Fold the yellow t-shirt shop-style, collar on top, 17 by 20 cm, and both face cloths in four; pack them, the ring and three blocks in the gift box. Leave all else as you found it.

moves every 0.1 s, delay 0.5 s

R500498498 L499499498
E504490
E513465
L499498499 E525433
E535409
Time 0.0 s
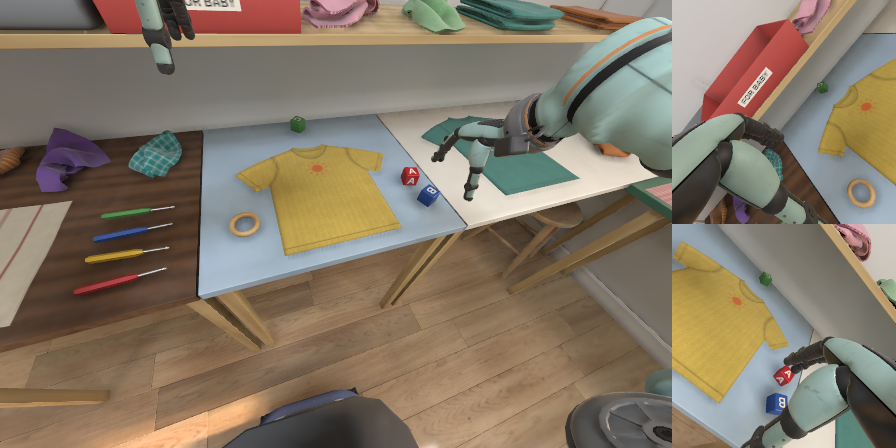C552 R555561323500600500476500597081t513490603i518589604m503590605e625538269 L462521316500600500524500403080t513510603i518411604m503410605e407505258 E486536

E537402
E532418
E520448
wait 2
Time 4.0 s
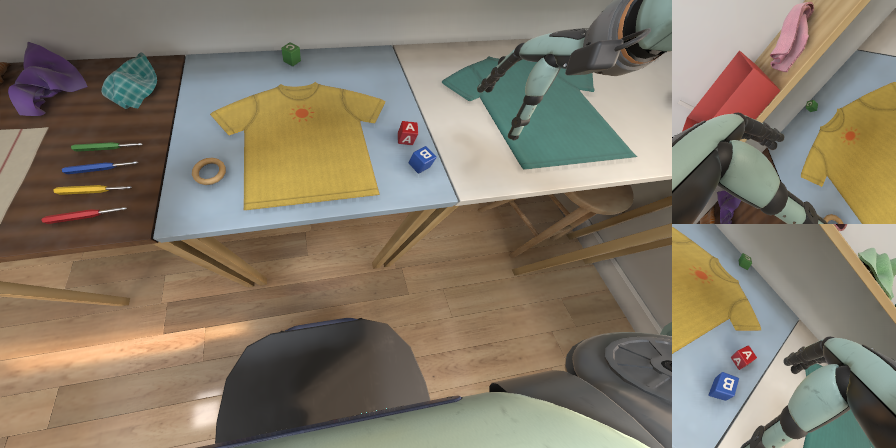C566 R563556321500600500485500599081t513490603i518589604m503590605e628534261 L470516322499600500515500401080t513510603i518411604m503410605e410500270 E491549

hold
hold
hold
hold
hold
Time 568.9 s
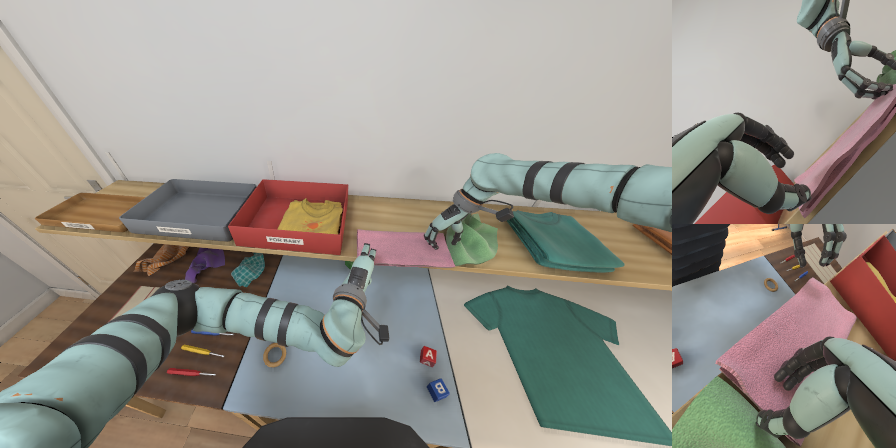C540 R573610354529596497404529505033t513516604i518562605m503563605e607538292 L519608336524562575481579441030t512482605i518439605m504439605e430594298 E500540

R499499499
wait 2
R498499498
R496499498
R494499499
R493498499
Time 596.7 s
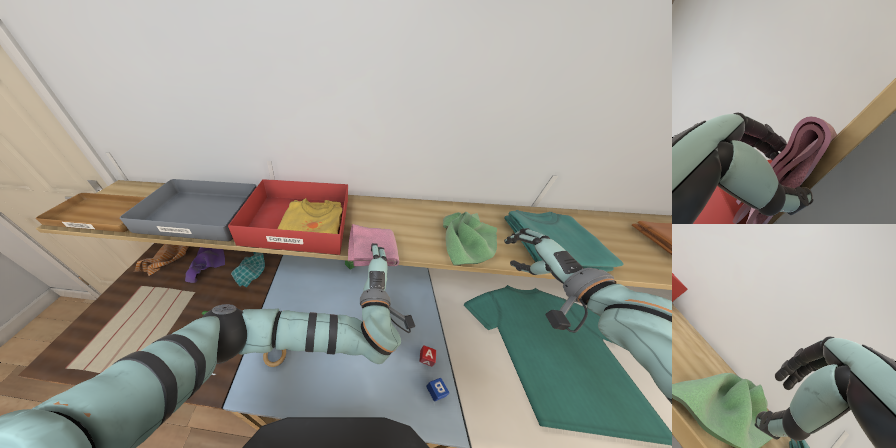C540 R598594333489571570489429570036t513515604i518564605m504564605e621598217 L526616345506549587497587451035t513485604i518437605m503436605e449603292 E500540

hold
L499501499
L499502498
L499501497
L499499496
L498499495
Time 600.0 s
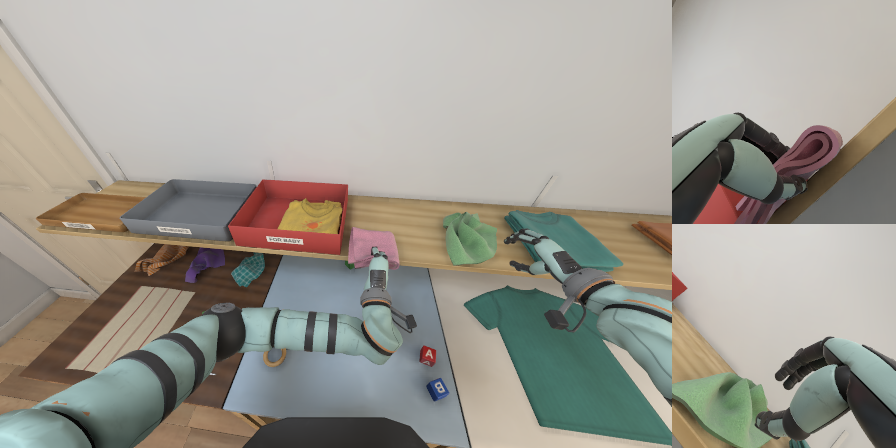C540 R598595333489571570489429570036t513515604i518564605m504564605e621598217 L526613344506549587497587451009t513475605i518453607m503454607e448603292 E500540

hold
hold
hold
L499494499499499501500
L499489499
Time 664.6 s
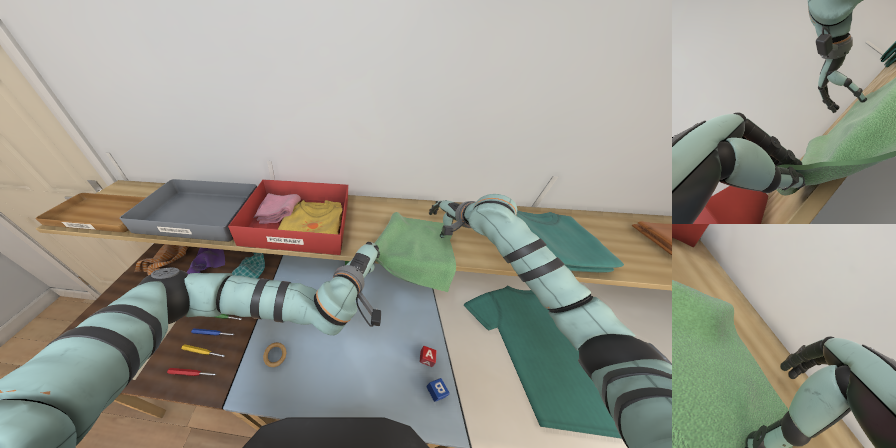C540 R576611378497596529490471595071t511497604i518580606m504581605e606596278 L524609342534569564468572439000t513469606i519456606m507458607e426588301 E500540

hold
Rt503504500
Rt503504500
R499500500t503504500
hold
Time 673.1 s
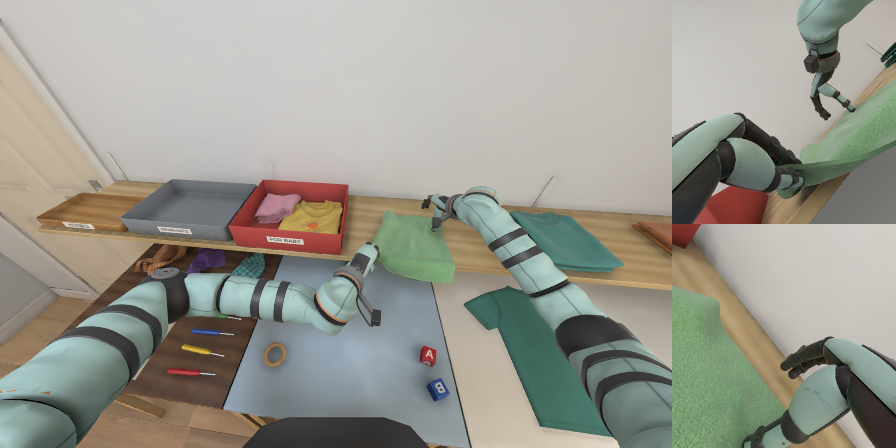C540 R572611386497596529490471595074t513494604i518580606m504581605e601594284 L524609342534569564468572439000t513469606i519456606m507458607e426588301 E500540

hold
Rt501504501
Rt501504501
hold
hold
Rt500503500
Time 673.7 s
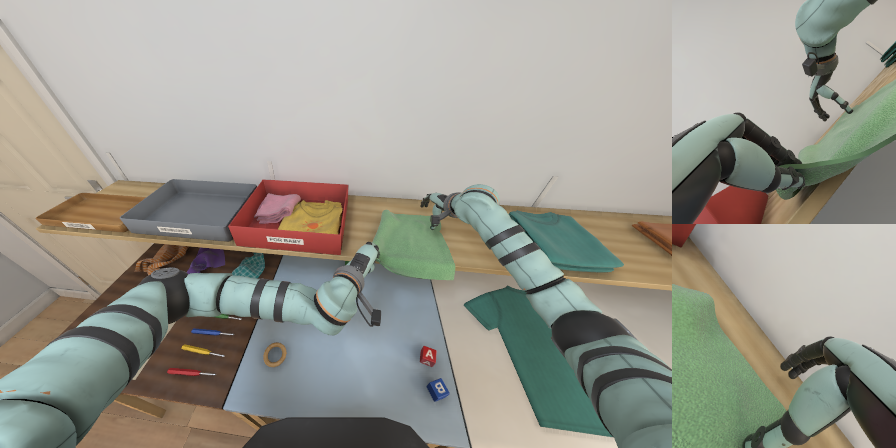C540 R572611387497596529490471595072t513496604i518580606m504581605e601594285 L524609342534569564468572439000t513469606i519456606m507458607e426588301 E500540

hold
R500495498t500505500i500495500m500494500
R500490496502500501500t500509500i500490500m500489500
R500485492504499501500t500504500i500498500m500499500
R501482487506498501500t500513500i500493500m500497500
R503482481507498501500t500502500i500498500m500497500
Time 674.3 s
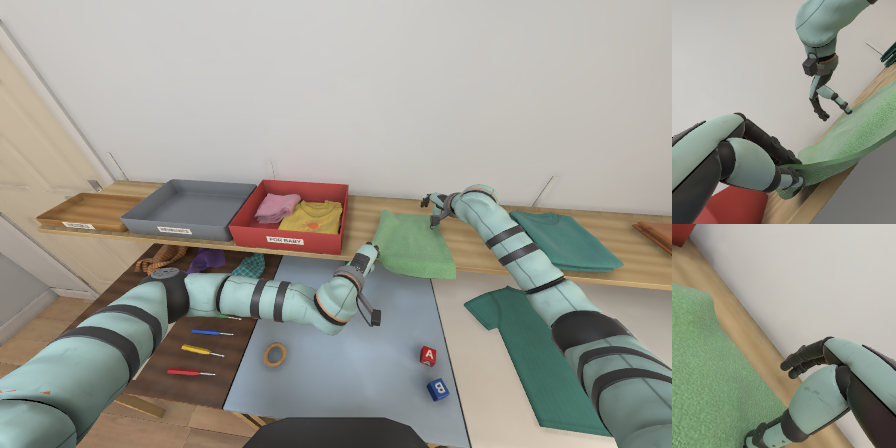C540 R572611387497596529490471595069t513499605i518580606m504581605e601594285 L524609342534569564468572439000t513469606i519456606m507458607e426588301 E500540

R503485474508498501500t500502500
R504488469509498501500t500501500m500499500
R504490465509498502500t500512498i500493499m500497499
R503492462509497502500t500500499i500499500m500499500
R503493461509497501500t500497500i500499500
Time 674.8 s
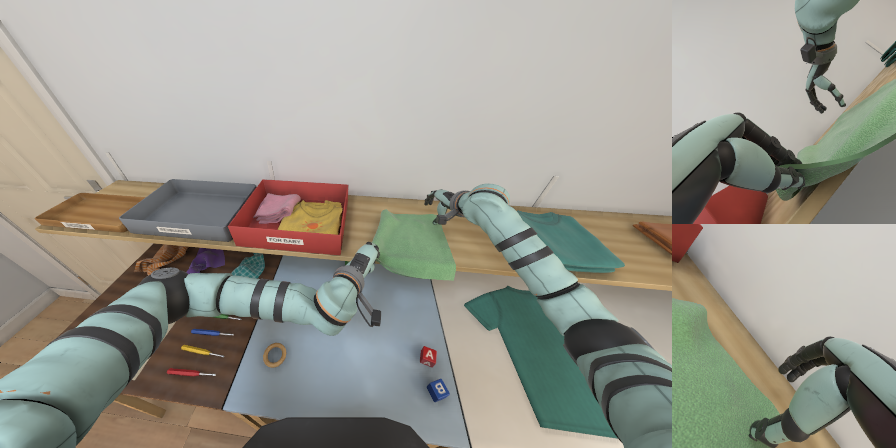C540 R573604381495593536488464592050t513510605i518572606m504574605e606595279 L524609341534569564467572439000t513469606i519457606m507458607e426588300 E500540

R502495461509498501500
R501497462509498502500
R500500462510498502500
R499504460510498502500
R499507459511498502500
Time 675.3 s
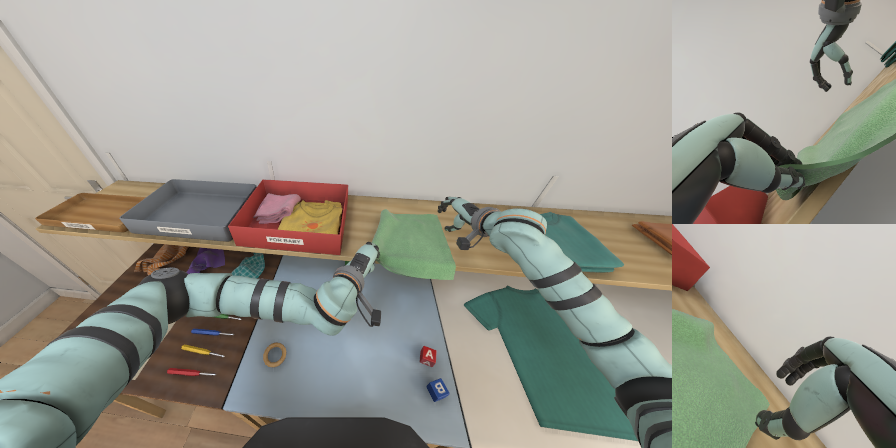C540 R575599365491586550486449585042t513515604i518568605m504570605e613599265 L524609342534569564467572439000t513469606i519457606m507458607e426588300 E500540

R499510460511497503500
R498512464511497503500
R498514471511498502500
R498518480510499502500
R498522489507499502500
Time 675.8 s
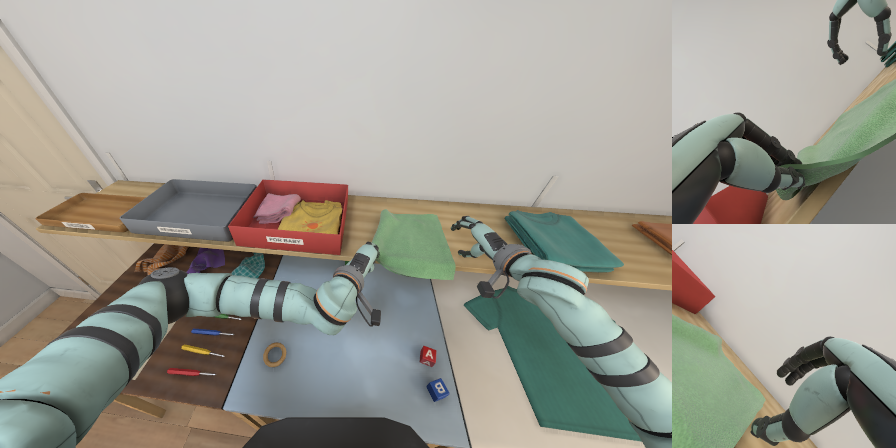C540 R576600343486574566485432572048t513509605i518569605m504570605e616608234 L524609342534569564467572439000t513469606i519457606m507458607e426588301 E500540

R498522495505500501500
R498518498503500501500
R498512498502500500500
R498504498501500500500
hold
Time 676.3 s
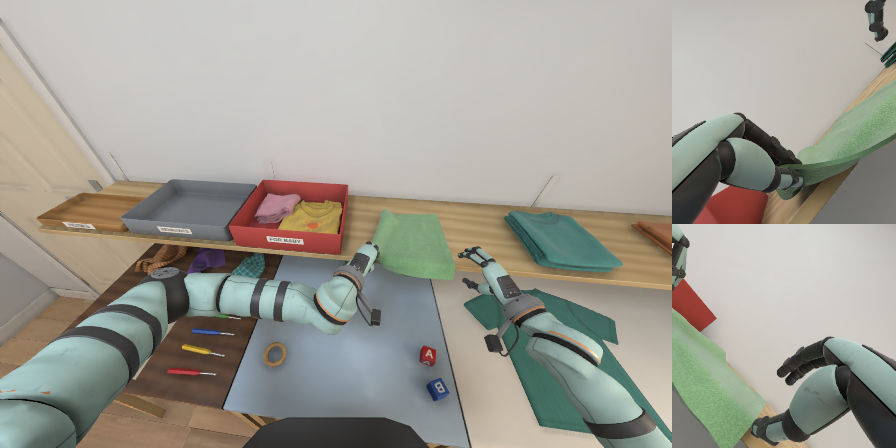C540 R575609330480560578486420558048t513509605i518569605m504570605e608612214 L524609342534569564468572439000t513469606i519457606m507458607e426588301 E500540

R499498499
hold
hold
hold
R499498500
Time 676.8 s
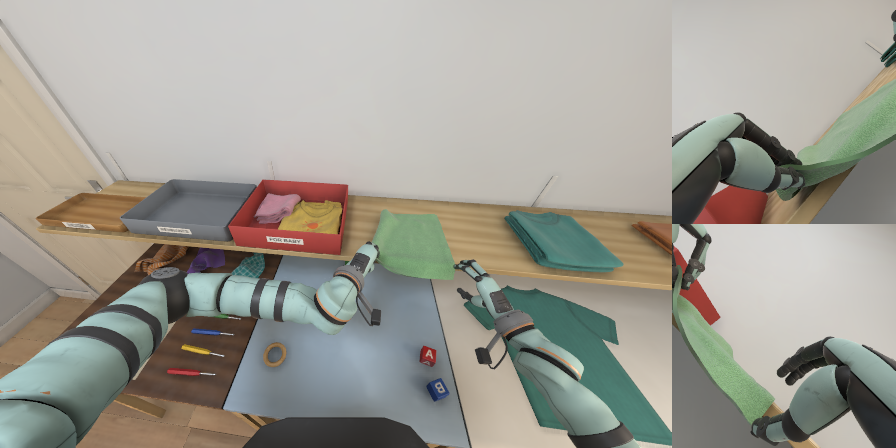C540 R575615329480557580487418555048t513509605i518569605m504570605e605614211 L524609342534569564467572439000t513469606i519457606m507458607e426588301 E500540

hold
hold
hold
hold
hold
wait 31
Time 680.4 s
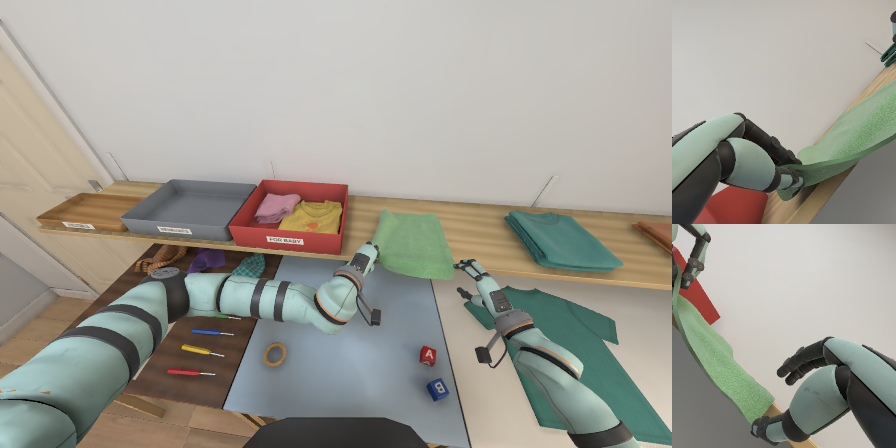C540 R575615330480557580487418555048t513509605i518569605m504570605e605614212 L524609342534569564467572439000t513469606i519457606m507458607e426588301 E500540

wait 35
R498500500t500495500i500505500m500504500
R498502502t500492500i500508500m500508500
R497504504
R497505505
R497505507
R496504508499500499500
R496503508
R497500509
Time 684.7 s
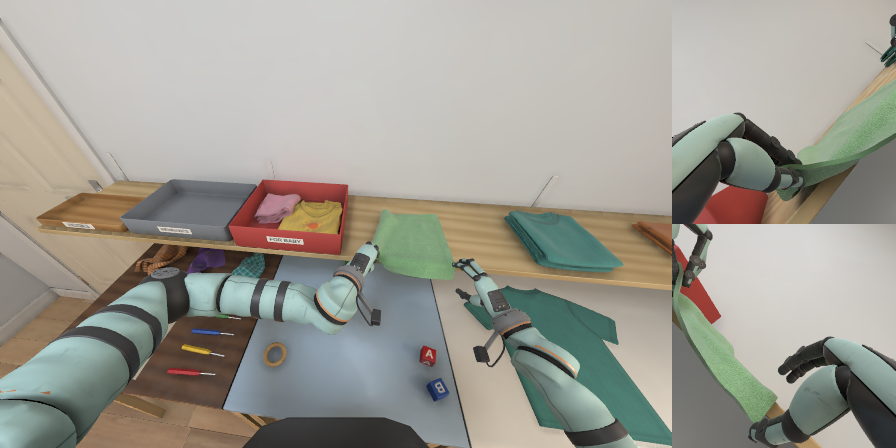C540 R575616331480557580487418555061t513503605i518576606m504576605e604615213 L524609342534569564467572439000t513469606i519457606m507458607e426588301 E500540

R497499510
R497498512
R497498513
R497498514
R498498513
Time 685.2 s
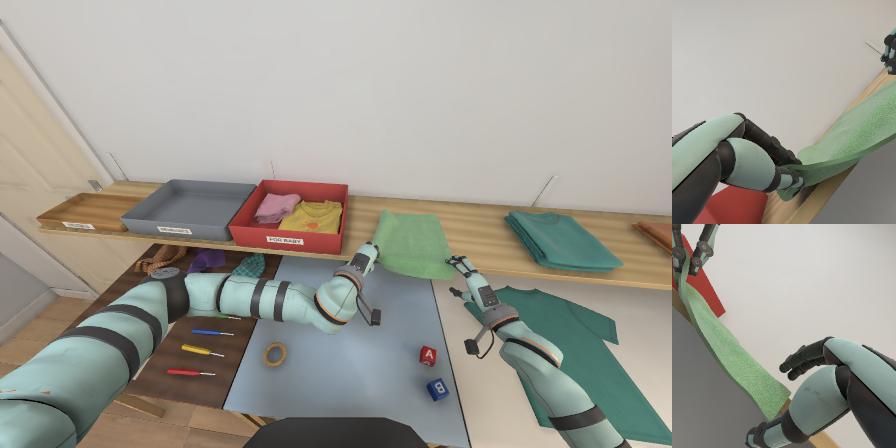C540 R573619336480558579486418556064t513501605i518577606m504578605e603617218 L524609342534569564468572439000t513469606i519457606m507458607e426588301 E500540

R498498512
R498498509
R498498506
R498496502
R498493498
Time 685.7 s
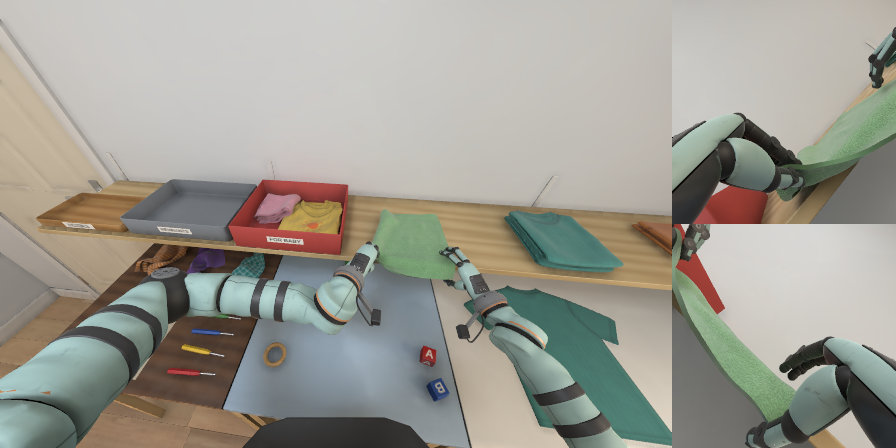C540 R572619344480558579486418556064t513501605i518577606m504578605e603619226 L524609342534569564468572439000t513469606i519457606m507458607e426588301 E500540

R499490495
R499489493
R499489493
R498490493
R498493494
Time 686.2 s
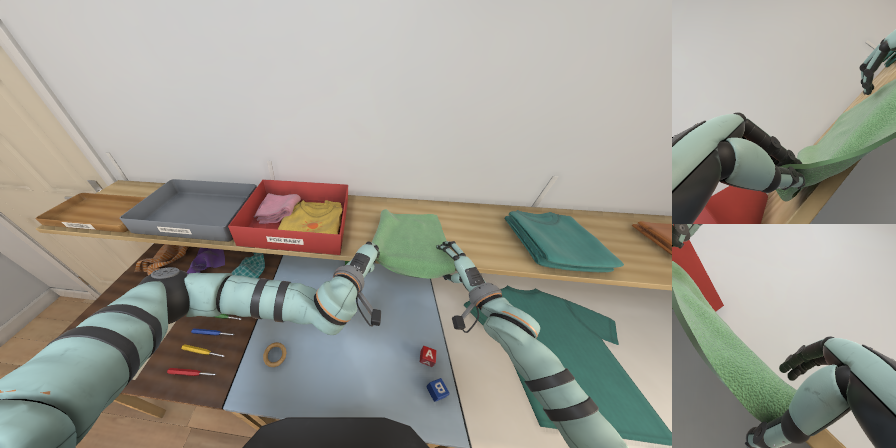C540 R572618347480558579486418556064t513501605i518577606m504578605e603619229 L524609342534569564468572439000t513469606i519457606m507458607e426588301 E500540

R499495495
R499496497
hold
hold
hold
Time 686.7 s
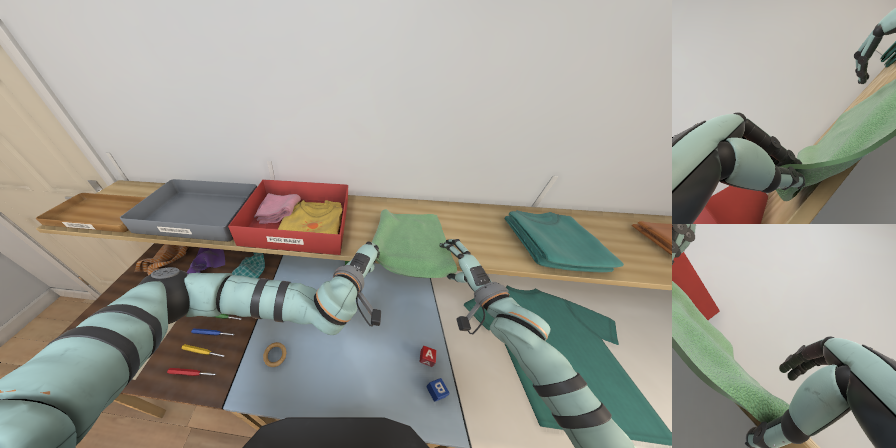C540 R572614344481558579486418556064t513501605i518577606m504578605e603618227 L524609342534569564468572439000t513469606i519457606m507458607e426588301 E500540

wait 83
R499498498
R499498497
R499498496
R500498495
R500498495
R499498495
R499497495
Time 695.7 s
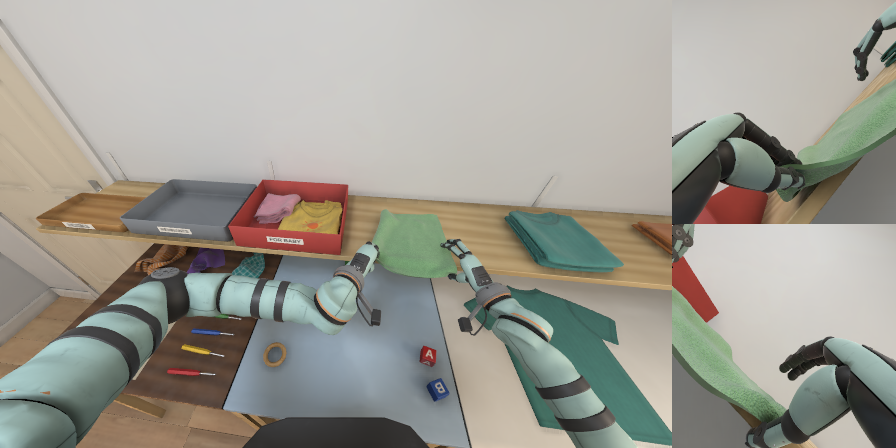C540 R572613343480558579486418556064t513501605i518577606m504578605e604618226 L524609342534569564467572439000t513469606i519457606m507459607e426588301 E500540

R499497495
R499498495
hold
hold
hold
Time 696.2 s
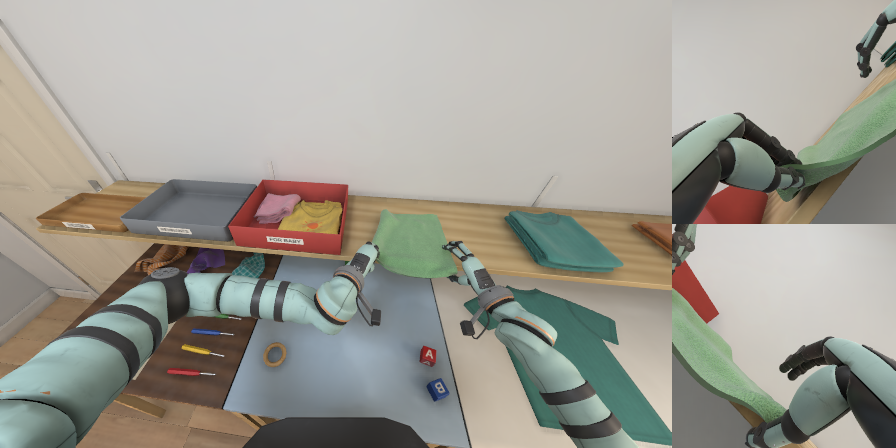C540 R572613341481558579486418556064t513501605i518577606m504578605e604618224 L524609342534569564467572439000t513469606i519457606m507459607e426588301 E500540

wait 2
R499498497502500500500t500505500i500495500m500495500
R500498496503500501500t500511500i500490500m500489500
R500499497504500501500t500511500i500489500m500488500
R499499497504500501500t500511500i500489500m500488500
R499499496504499501500t500510500i500490500m500490500
R499499496504500500500t500508500i500494500m500495500
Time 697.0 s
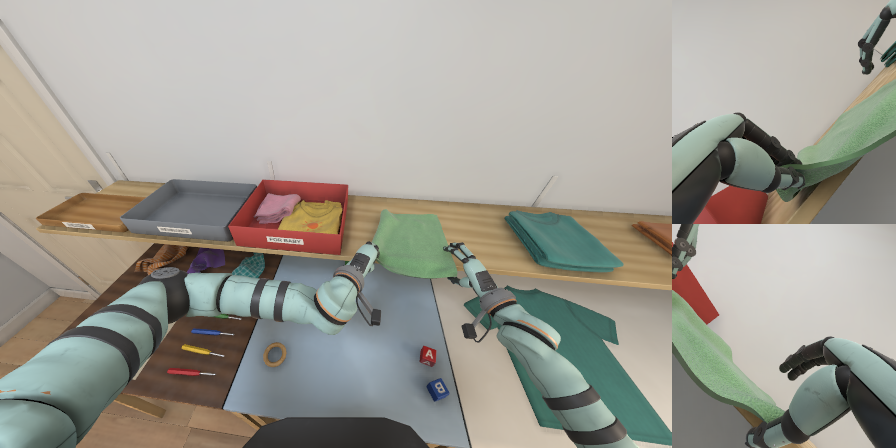C540 R572613340480557580486418556064t513501605i518577606m504578605e604618222 L524609342534569564468572439000t513469606i519457606m507459607e426588301 E500540

R499499497503500500500t500503500i500496500m500496500
R499498497503500501500m500499500
R499498497504500501500t500504499i500495499m500497499
R500499497504500501500t500502500i500499500m500499500
R500499497504500501500t500504499i500497499m500498499
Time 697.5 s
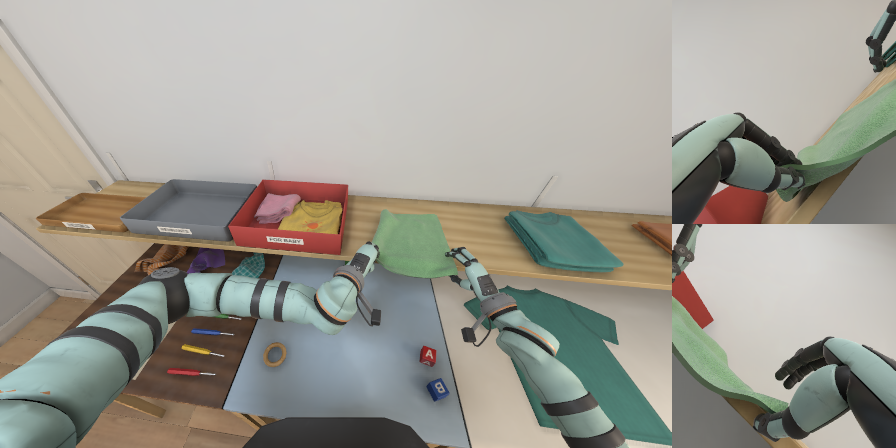C540 R572613339479552583488414550036t513514605i518563606m504563605e603618221 L524609342534569564468572439000t513469606i519457606m507459607e426588301 E500540

R499499497504500501500t499500500i500502500m499500500
R499499496503500501500t500499500
R499499497503500500500t500499500m500501500
R499498498
R499498499501500500500
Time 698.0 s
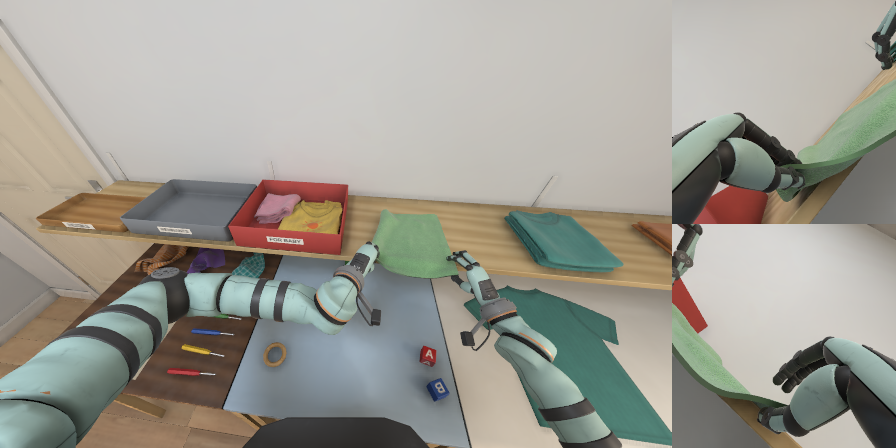C540 R573613337478545587489411544025t513520604i518557605m504559605e600619219 L524609342534569564468572439000t513469606i519457606m507459607e426588301 E500540

hold
hold
hold
hold
hold
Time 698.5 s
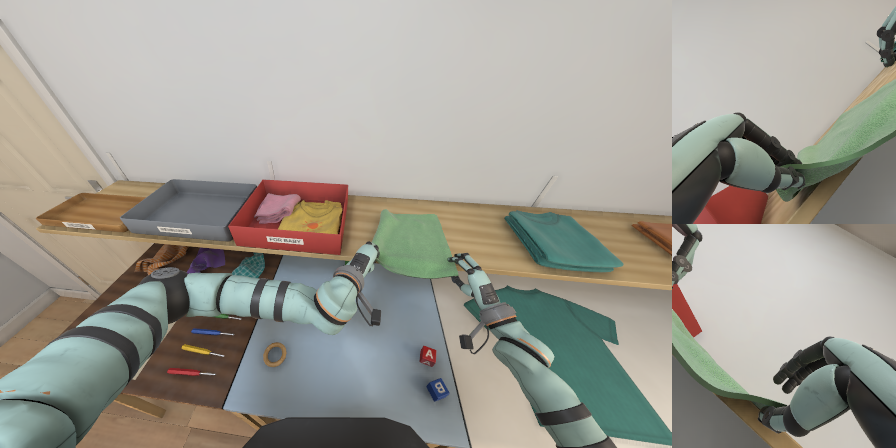C540 R573613337478541589490409539026t513520604i518559605m503559605e599620218 L524609342534569564468572439000t513469606i519457606m507459607e426588301 E500540

hold
R499498500
R499498502
R499498503
R498498503
R498498503
R499497503
R499497503
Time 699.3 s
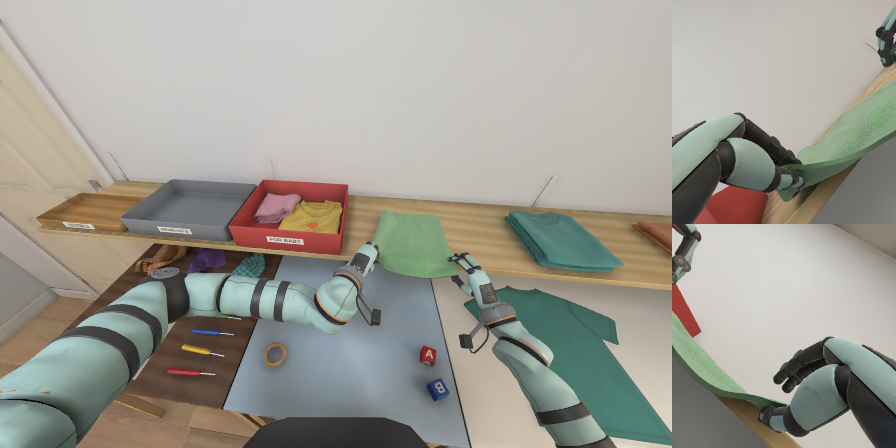C540 R573613337478540589490408539026t513520604i518559605m504559605e599620219 L524609342534569564468572439000t513469606i519457606m507459607e426588301 E500540

R499498503
hold
hold
R499498499
hold
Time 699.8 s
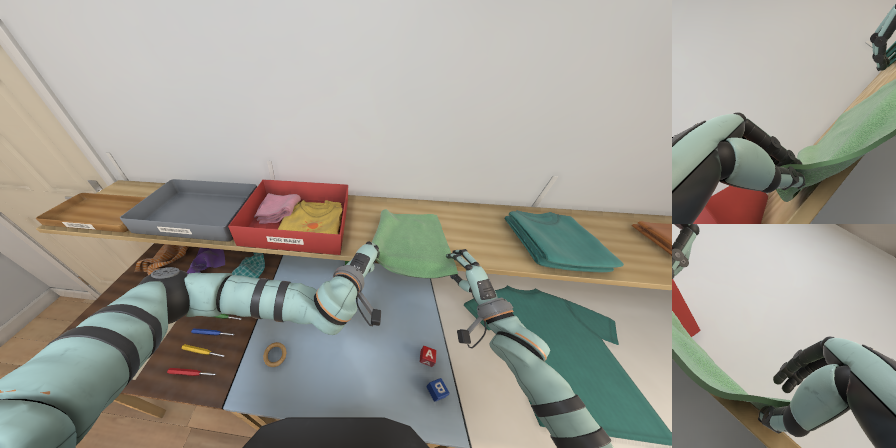C540 R572612339478540589490408539026t513520604i518559605m504559605e599620220 L524609342534569564468572439000t513469606i519457606m507459607e426588301 E500540

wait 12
R499499499t500503500i500498500m500498500
R499500498t500504500i500496500m500496500
hold
R499500498t500504500i500496500m500496500
R499500498i500496500m500496500
R499500498t500503500i500496500m500496500
R499500498t500503500i500496500m500496500
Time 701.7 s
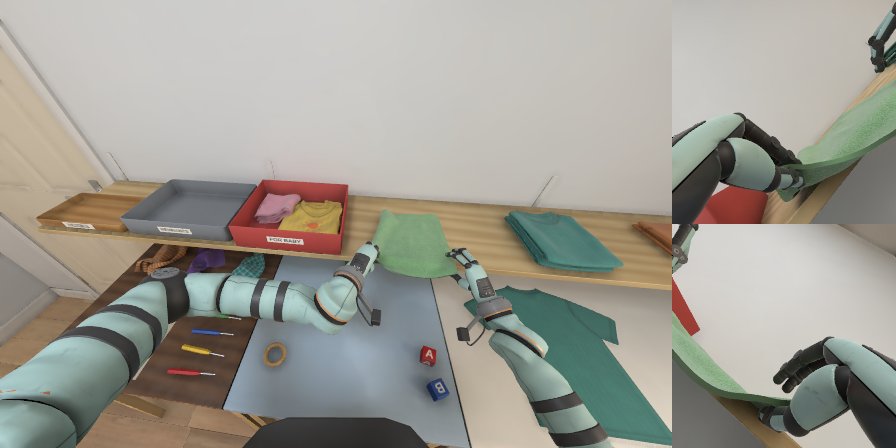C540 R572613340478540589490408539023t513522604i518557605m504557605e599620221 L524609342534569564468572439000t513469606i519457606m507459607e426588301 E500540

R499500498t500503500i500496500m500496500
R499500498t500503500i500496500m500496500
R499500498t500503500i500495500m500496500
Rt500504500i500495500m500496500
Ri500495500m500496500
